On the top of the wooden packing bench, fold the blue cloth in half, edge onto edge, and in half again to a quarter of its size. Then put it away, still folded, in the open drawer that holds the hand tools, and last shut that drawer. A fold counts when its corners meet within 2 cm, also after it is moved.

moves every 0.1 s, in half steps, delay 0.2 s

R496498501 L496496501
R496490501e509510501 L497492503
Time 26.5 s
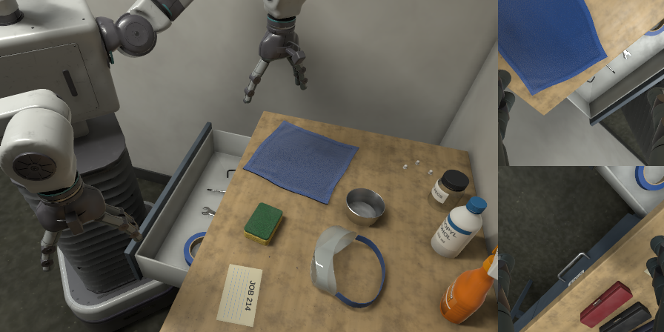C546 R434633334500600500589500546126t500425646i512574647m488574647e338586333 L518615431500600500411500454126t500575645i512426647m488426647e484559519

R497476503e509518503 L497478503e515504502
R497460503499500498500e511512509 L495462504499500498500e523500506
R497450503e511500515 L495450504e522488504
R495442504e514492519 L495440504e521478500
R494444502498500501500e514486519 L496444501500500500500e520476496
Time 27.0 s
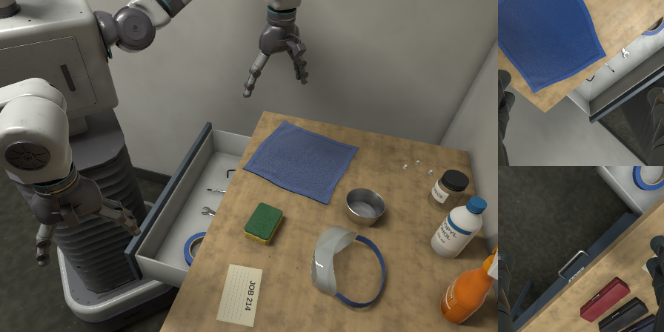C546 R434627334500600500589500546126t500425646i512574647m488574647e339588334 L518609431500600500411500454126t500575645i512426647m488426647e485559520

R497452499e514480519 L497452499e515474495
R499460498e512480517 L498460499e513474496
R498464499e509480516 L498462501e511472496
R496460501e509478516 L498458501e511472496
R496458501500500500500e512478517 L496456501e511470496
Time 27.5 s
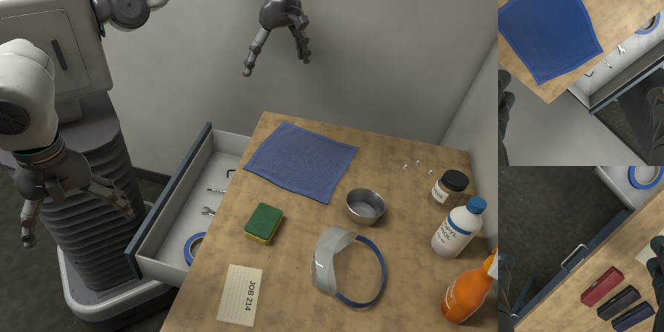C546 R434614334500600499589500546126t500425646i512574647m488574647e341584338 L518596432500600500411500454126t500575645i512426647m488426647e489552521

R498462501e514482519 L496460501e511470495
R498472501e512486517 L498468499500500500500e511474495
R498486501502500499500e513502515 L498484499e511488495
R498496499e511510509 Le509500495
Re507510504
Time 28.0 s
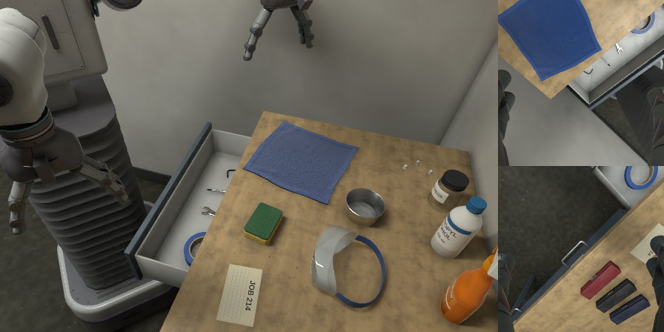C546 R434606334500600499589500546126t500425646i512574647m488574647e343579342 L518587431500600500411500454126t500575645i512426647m488426647e491545521

L496496501500500500500
hold
Lt500499500i500501500m500501500
L495510497499508498500t500494500i500506500m500506500
L493532490501520496500t500488500i500512500m500512500
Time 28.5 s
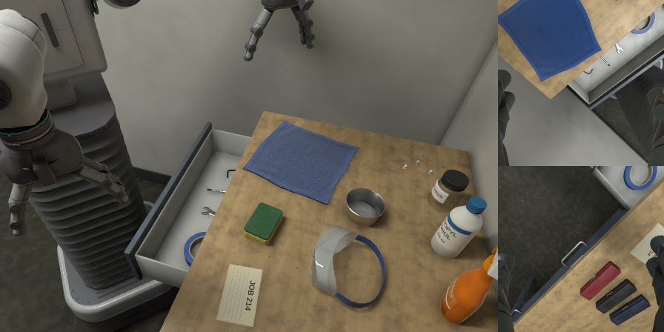C546 R434606334500600500589500546126t500425646i512574647m488574647e343580343 L518587431500600500411500454126t500575645i512426647m488426647e492545520

L492560481502534493500t500488500i500512500m500512500
L490580476501544489500t500490500i500510500m500510500
L489590472501550489500t500499501i500501501m500501501
L489594472501554489500t500490502i500508501m500508501
L490592474500552487500t500502500i500502500m500502500
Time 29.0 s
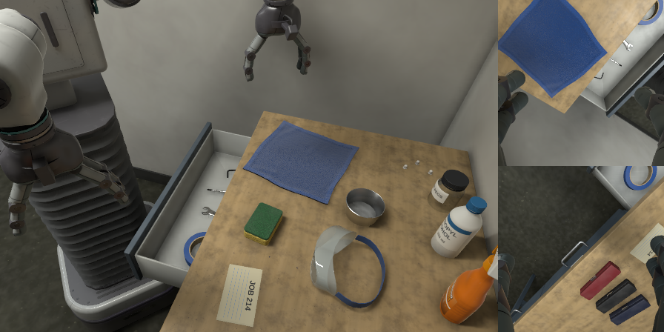C546 R434606334500600500589500546126t500425646i512574647m488574647e343580343 L517602427506600500402506480104t500561646i512440647m488440647e495549519

L488592474500552487500t500499499i500502499m500502499
L490590474500552487500t500501499i500500499m500500499
L490586474501550489500t500487501i500509501m500509501
L491570478500540492500t500499500i500499500m500499500
L493550485500528494500t500501499
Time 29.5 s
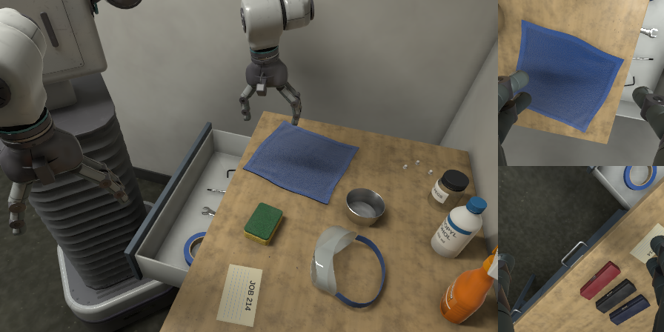C546 R434606334500600500589500546126t500425646i512574647m488574647e343580343 L516628419515599496405516528099t500560646i512443647m488443647e499561515

L496526493501516496500i500495499m500495499
L496508499499508498500t500503499
hold
hold
hold
